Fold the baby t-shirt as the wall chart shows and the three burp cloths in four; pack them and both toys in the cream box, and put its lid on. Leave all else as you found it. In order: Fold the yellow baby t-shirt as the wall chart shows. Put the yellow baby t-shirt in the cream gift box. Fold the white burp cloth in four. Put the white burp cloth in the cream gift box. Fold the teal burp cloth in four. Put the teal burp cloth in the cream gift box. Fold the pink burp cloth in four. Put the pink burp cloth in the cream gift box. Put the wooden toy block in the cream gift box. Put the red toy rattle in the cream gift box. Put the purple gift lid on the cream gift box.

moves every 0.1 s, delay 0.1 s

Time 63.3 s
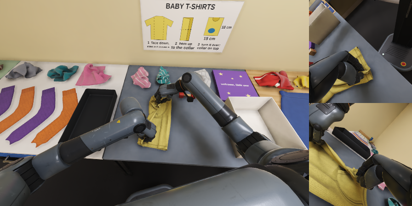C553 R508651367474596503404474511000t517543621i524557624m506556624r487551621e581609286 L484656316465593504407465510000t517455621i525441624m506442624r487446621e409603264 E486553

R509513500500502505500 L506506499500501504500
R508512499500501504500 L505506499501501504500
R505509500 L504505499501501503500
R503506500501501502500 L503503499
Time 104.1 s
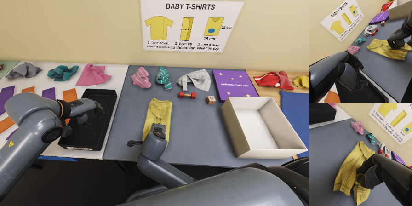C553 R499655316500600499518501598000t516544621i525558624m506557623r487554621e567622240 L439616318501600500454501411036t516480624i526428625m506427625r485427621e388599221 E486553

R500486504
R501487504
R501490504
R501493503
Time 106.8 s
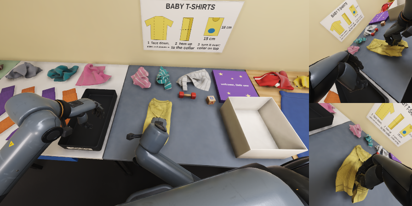C553 R500647318500600498518502598000t516544621i525558624m506557623r487554621e565623242 L439616318501600500454501411036t516480624i526428625m506427625r485427621e388599221 E486553

R500487506496499501500e495502512
R501484509496500501500e497502520
R502484511495500501500e499501525
R502485513495499501500e495501523
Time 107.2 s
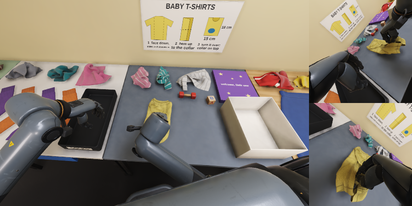C553 R500641322498600491517509598000t516544621i525558624m506557623r487554621e563624250 L439616318501600500454501411036t516480624i526428625m506427625r485427621e388599221 E486553

R502486514495499501500e491501519
R501488514493499501500e493500523
R501490516492499501500e496498528
R502491519492499501500e495497527
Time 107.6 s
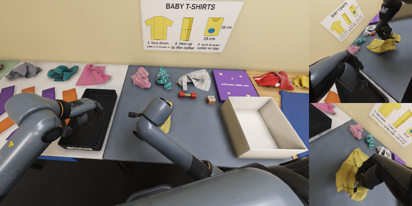C553 R501636328497598482515519597000t516544621i525558624m506557623r487554621e560624261 L439616318501600500454501411036t516480624i526428625m506427625r485427621e388599221 E486553

R503492520492499501500e496496527
R503493520493499502500e499494528
R503494521493499502500e497494526
R503496520492499501500e493495522
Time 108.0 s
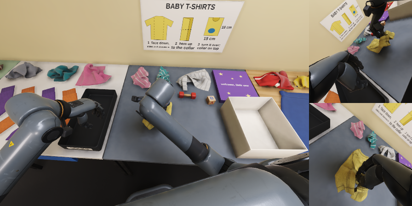C553 R501633335496596472514529595000t516544621i525558624m506557623r487554621e559622269 L439616318501600500454501411036t516480624i526428625m506427625r485427621e388599221 E486553

R502499520492499501500e496493522
R502502519493499501500e502491523
R503504519493499501500e501492520
R504506519493499501500
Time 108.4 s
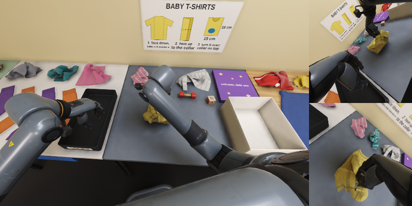C553 R502633343495592460512540591000t516544621i525558624m506557623r487554621e558619279 L439616318501600500454501411036t516480624i526428625m506427625r485427621e388599221 E486553

R503508519493500501500
R501510517493500501500
R501510514494500501500
R502507511496500501500
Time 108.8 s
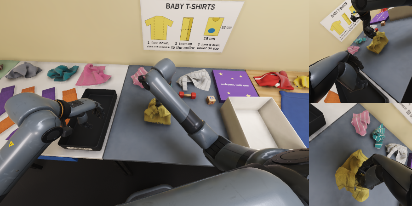C553 R503637350494587450510550586000t516544621i525558624m506557623r487554621e555616286 L439616318501600500454501411036t516480624i526428625m506427625r485427621e388599221 E486553

R502505507
R501503503499500500500
hold
hold
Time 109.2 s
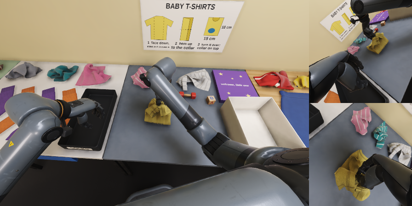C553 R504638353494585447510553584000t516544621i525558624m506557623r487554621e554615288 L439616318501600500454501411036t516480624i526428625m506427625r485427621e388599221 E486553

hold
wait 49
R500501502
R501503505499500500500
R501504507
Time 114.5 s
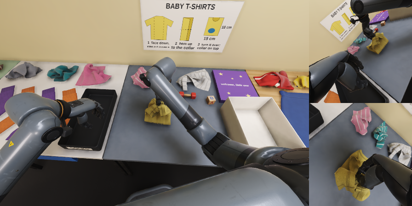C553 R504639353494585447510553584000t516544621i525558624m506557623r487554621e554615289 L439616318501600500454501411036t516480624i526428625m506427625r485427621e388599221 E486553

R502506509498500501500
R502508511497500501500
R502509512497501500500
R501509512498501500500
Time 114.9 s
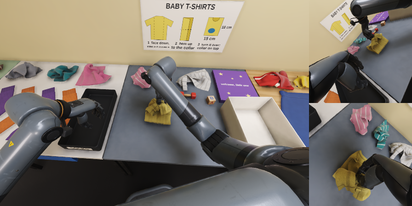C553 R504641357493583445509556582000t516544621i525558624m506557623r487554621e553613291 L439616318501600500454501411036t516480624i526428625m506427625r485427621e388599221 E486553

R502509512498501501500
R502509512498501501500
R502510511497500500500
R501511510498500500500
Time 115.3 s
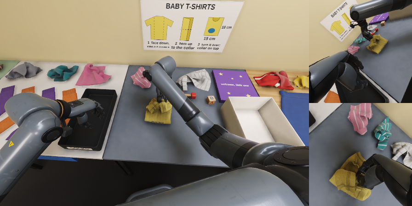C553 R505645362492581441510559580000t516544621i525558624m506557623r487554621e552611295 L439616318501600500454501411036t516480624i526428625m506427625r485427621e388599221 E486553

R501511510498500500500
R501511509
R502512509498500501500
R502511508
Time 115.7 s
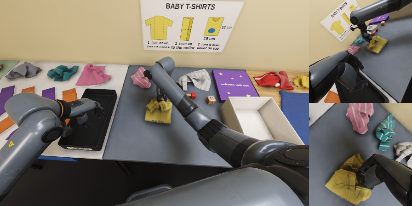C553 R505650366492578439510562578000t516544621i525558624m506557623r487554621e550609298 L439616318501600500454501411036t516480624i526428625m506427625r485427621e388599221 E486553

R501509507499500500500
R500508505499500500500
R500505503
hold
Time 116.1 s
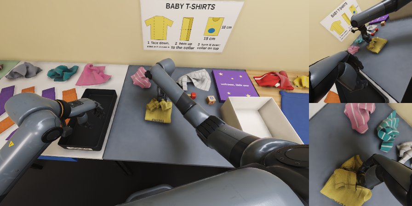C553 R506654369492577436510564576000t516544621i525558624m506557623r487554621e549607300 L439616318501600500454501411036t516480624i526428625m506427625r485427621e388599221 E486553

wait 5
R500500500
hold
hold
hold
Rt503512495i499491497m500498499r500505500
R500500500t501493501i500503500m500507501r499512501
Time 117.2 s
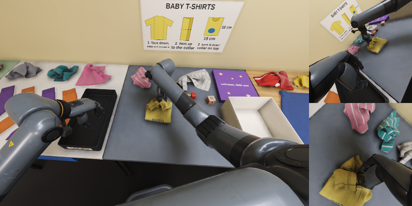C553 R506655369491577437510564576000t516544621i525558624m506557623r487554621e549606301 L439616318501600500454501411036t516480624i526428625m506427625r485427621e388599221 E486553

Rt500480503i501511501m500512501r499510500
Rt500478503i501512501m500512501r499511500
hold
Rt500495500i500503500m500502500
